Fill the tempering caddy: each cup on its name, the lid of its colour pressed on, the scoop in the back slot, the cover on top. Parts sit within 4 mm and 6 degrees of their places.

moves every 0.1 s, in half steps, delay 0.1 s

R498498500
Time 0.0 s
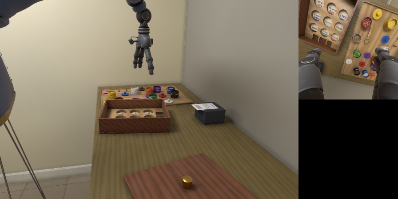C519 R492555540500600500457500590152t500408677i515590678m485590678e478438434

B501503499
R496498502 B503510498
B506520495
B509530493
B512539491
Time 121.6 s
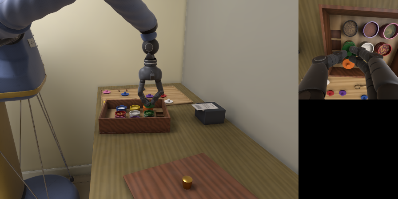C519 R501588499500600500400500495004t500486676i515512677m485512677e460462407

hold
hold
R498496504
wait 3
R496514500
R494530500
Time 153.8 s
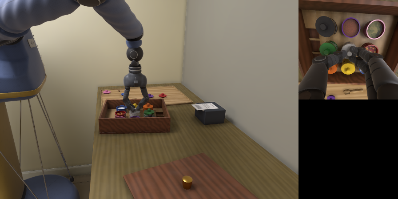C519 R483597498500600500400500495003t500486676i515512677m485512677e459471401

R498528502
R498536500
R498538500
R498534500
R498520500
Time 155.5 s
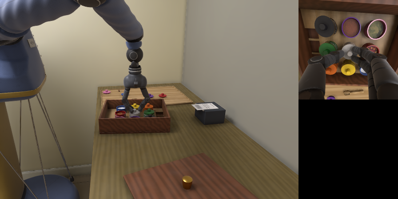C519 R483597498500600500400500495024t500475676i515522677m485522677e459472401

R504456534t500499500i500504500m500503500e508472525
R510454567t500502500i500499500m500499500e526466558
R516466591i500497500m500497500e539476579
R519484603e544486591
R519496603e542492593
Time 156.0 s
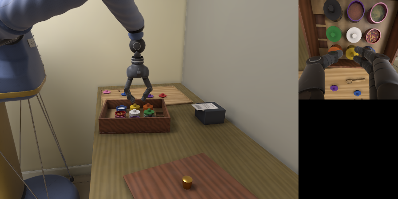C519 R486588514500600500400500495031t500473676i515527678m485526678e464465413

R517500603e540500595
R517500605e536502593
R517502605e532504592
R517504605e528506594
R517502603500498498500
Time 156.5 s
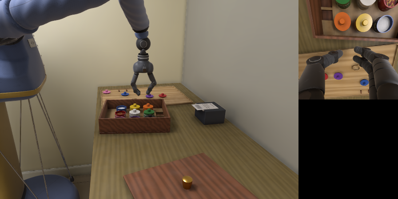C519 R492589543499600500400499495030t500473677i515526678m485526678e475463441

R519502603
R517504603
R517504603
R517506599e508512593
R516512591e504512586
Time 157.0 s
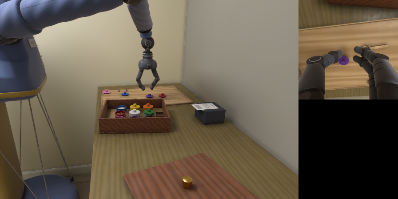C519 R498590572500600499400500495030t500473677i515526678m485526678e480465470

R515516581502500498500
R508520561
R503522538
R501518516
R500508506
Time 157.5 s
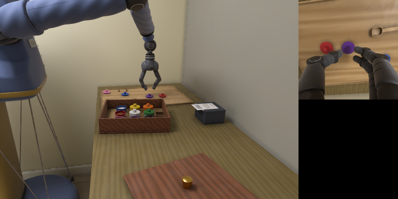C519 R501596589500600500400500495030t500473677i515526678m485526678e481470489

R498502502
hold
hold
hold
R498498500
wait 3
R498508500t500508500i500492500m500492500
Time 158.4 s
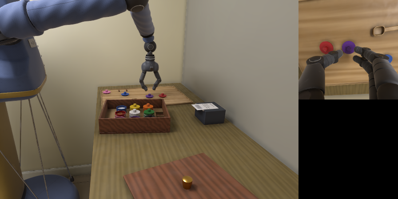C519 R501597589500600500400500495030t500473677i515526678m485526678e482471489

R500520498t500512500i500488500m500488500
R500534498t500508500i500492500m500492500
R498538500t500503499i500497499m500497499
R498532500t500503500i500497500m500497500
R498520500t500502499i500498499m500498499
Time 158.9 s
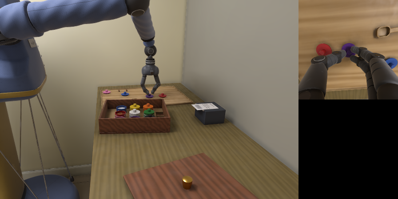C519 R502604588500600500400500495011t500482676i515516678m485516678e483476490

R496508502t500505499i500496499m500496499
Rt500507497i500495498m500494498
Rt500506498
Ri500496499
hold
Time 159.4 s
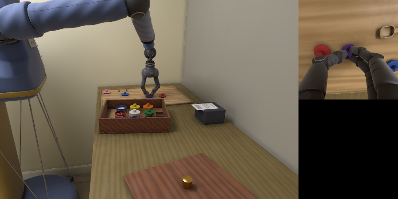C519 R501607588500600500400500494005t500486675i515513677m485513677e483477490

R498500500
R498492500
R498478500e498486502
R498462502
R496454502i500498499m500497499
R496470502t500503499
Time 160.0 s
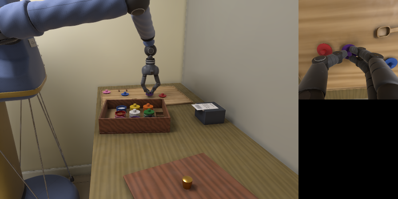C519 R502602588500600500400500495004t500486675i515512677m485513677e482474489

hold
Rm500498499
hold
R498494500
R496480498
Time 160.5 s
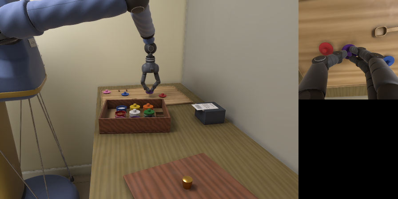C519 R502599589500600500400500495005t500486676i515513677m485513677e482472489

R495462490
R492446463
R488438435
R484450411e492466411
R481468398t500504498m500496499e490476403
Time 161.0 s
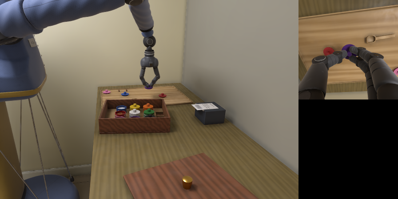C519 R500587578501600501400501495005t500486676i515513677m485513677e481465479

R481482395t500505498i500497499e489490399
R481490395e487496399
R481494393t500505498e483498397
R481494393e479500396
R479494392e475504398
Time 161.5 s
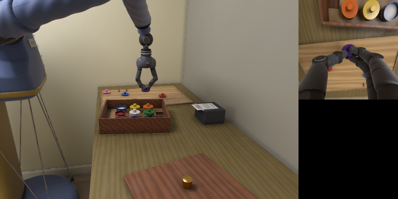C519 R495584548501600501400501494004t500486675i515513677m485513677e476461450

R479494392t500504499i500498499m500497499e471506398
R481494393i500497499m500496499e465504397
R481494395i500498500m500497499
R479494392t500503499
R479492392
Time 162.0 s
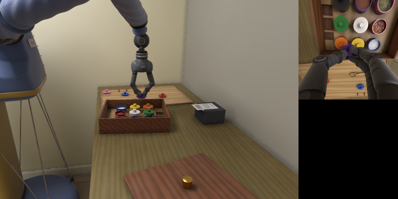C519 R490583517501600501400501494004t500486676i515513677m485513677e467461420

R481494395t500504498i500497499e446514400
R481498397t500505498m500496499e444516406
R482502403e446524414
R484508415e451528427
R488516437t500504499i500498499m500497499e463526447
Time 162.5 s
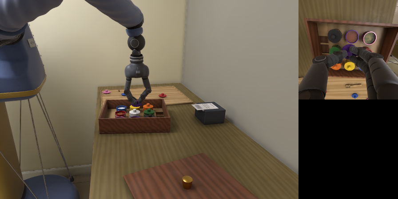C519 R485583488501600501400501495004t500486676i515513677m485513678e451466392

R491520459t500503499
R493516482
R496510494t500504499i500497499
R498502500498500500500
hold
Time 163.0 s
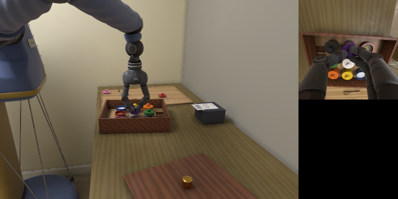C519 R484588480500600500400500495004t500486676i515513677m485513678e445471384

hold
hold
hold
R498514504
R498530504
R496536504
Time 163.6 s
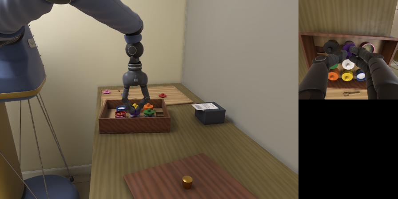C519 R484590480500600500400500495004t500486676i515513677m485513678e446471385

R498534502
R498530502
R496526502e504512500
R496526502m500496499e504510500
R496534500t500505498i500496499m500495499
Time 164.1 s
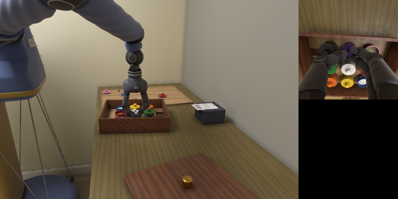C519 R484597481501600500400501495004t500486676i515513677m485513677e448475386

R496536500t500506498m500494499
R496532500i500495499
R498518500
R498504500
R496502500
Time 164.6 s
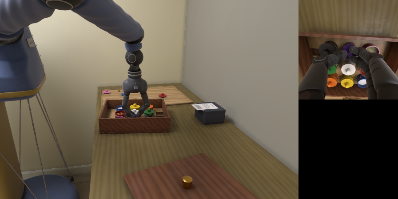C519 R484597480501600500400501495004t500486675i515512677m485513677e448475386

R496502502
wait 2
Rt500504498i500497499m500496499
R498500502t500497500i500504500m500503500
Rt500490501i500511501m500510501
R498498502t500487501i500513501m500513501
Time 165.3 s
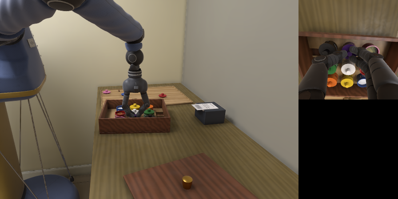C519 R484597481500600500400500495006t500485675i515513677m485514677e448475386

R496484502t500486501i500513501m500513501
R495466508t500490501i500510501m500511501
R490454537t500497500i500503500m500503500e511474521
R483454571t500501500i500499500e531464548
R480468595m500498500e547470571
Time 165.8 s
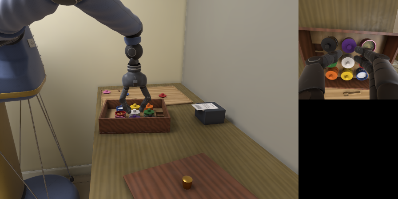C519 R483590486500600500400500495034t500471677i515528678m485528678e449471388

R477484605e553478582
R475496607t500501500e552482586
R475500607e550486588
R475500609e550496594
R475502609e546498595
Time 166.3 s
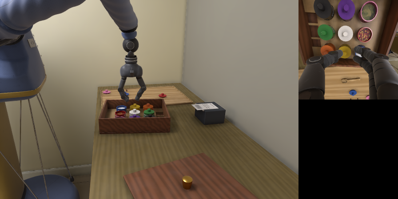C519 R477588515500600499400500495030t500473676i515526678m485526678e464463412

R477500609e540496597
R475502607e536500597
R475502607e532502598
R475502607e528504598
R475502609e523504600
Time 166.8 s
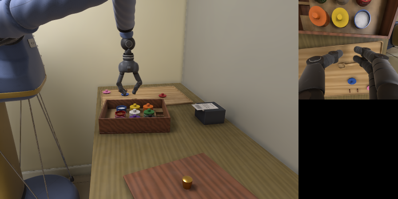C519 R471589545500600499400500495030t500473676i515526678m485526678e475462443

R475500609e519506602
R475502607e515510599
R475502607e509508601
R475504607e505510599
R477506605e502512598
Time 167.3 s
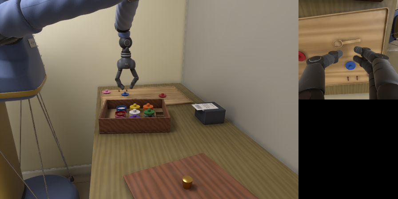C519 R465590572500600499400500495030t500473676i515526678m485526678e480462474

R478510597
R478516585
R484522561
R491522540
R495516520
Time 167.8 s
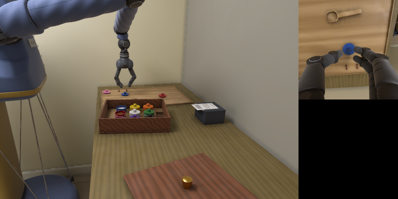C519 R460595597500600499400500495030t500473676i515526678m485526678e479466498

R496510506
hold
hold
hold
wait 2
R498510500t500508500i500491500m500491500
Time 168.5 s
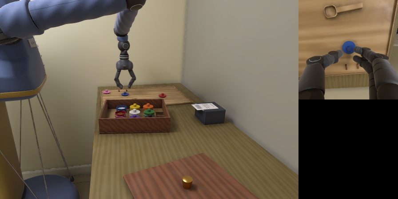C519 R459597598500600500400500495030t500473676i515526678m485526678e480469501

R498522500t500512500i500488500m500487500
R498534500t500508500i500492500m500492500
R498540500t500503499i500497499m500497499e506528504
R498532502t500503500i500497500m500497500e504520504
R498520502t500502499i500498499m500497499e504516500
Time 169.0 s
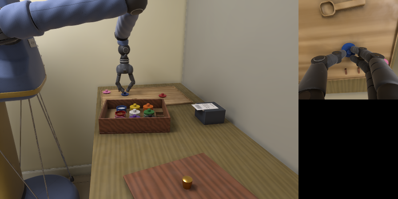C519 R460604598500600500400500495011t500483676i515516678m485516678e481474502

R496510500t500505499i500496499m500495499e502512502
Rt500507498i500494498m500494498
R498504500t500506498
Rt500506498
Rm500496499
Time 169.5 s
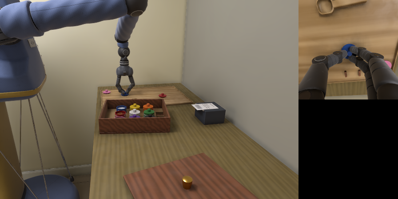C519 R460607598500600500400500495004t500486675i515514677m485512677e481475503

R498502500
R498492500
R498480500
R498464502
R498456502t500503499i500496499m500499499
R496468502
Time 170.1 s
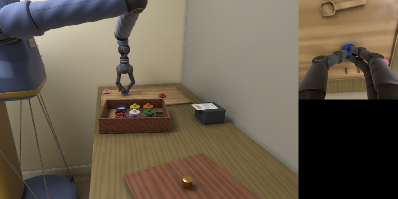C519 R460602598500600500400500495004t500486676i515514678m485511677e480473502

R496488502500500500500
hold
hold
R498482498
R499462490
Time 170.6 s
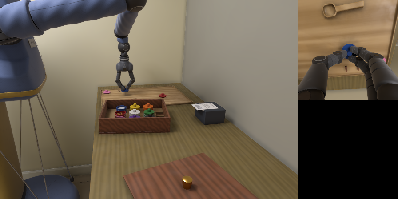C519 R460599598500600500400500495004t500486676i515514678m485511677e480470501

R498446464e497462458
R500438438e497454430
R502448416e500466408
R504466402e501482398
R505480396t500505498i500495498m500497499e499490394
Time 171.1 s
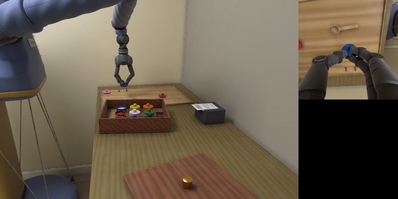C519 R460586582501600501400501495004t500486676i515514678m485511677e479461486

R505490396t500506498e495494395
R505494396i500494498
R503492394t500505498i500495498
R503492392t500504499i500496499m500498500e481502387
R503494392e475500388
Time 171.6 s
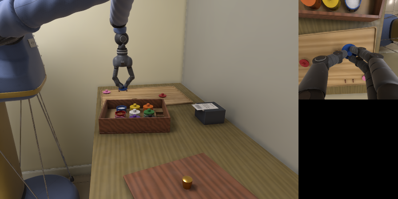C519 R462583555500600501400500495004t500486676i515514678m485511677e477459455

R503494394t500504498m500497499e471506388
R505496398m500498499e469512390
R504502406t500503499e469516400
R501508418t500504499e470518414
R500516440e478522436
